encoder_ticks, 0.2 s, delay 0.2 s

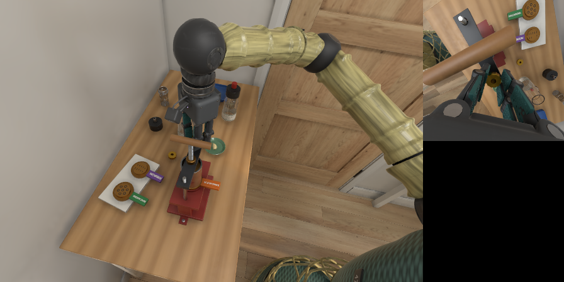R joints 103 34 102 104 106 105 -173, 671 -55 220, -1 1 -100, 91 -40 -1, 26. Torso joints 458. Camera 489 228 628, 28 -56 -78, -85 -52 7
3218,2440,3209,3236,3254,3248,82,26,458

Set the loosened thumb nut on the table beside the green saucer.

3260,2456,3181,3236,3284,3237,128,0,457
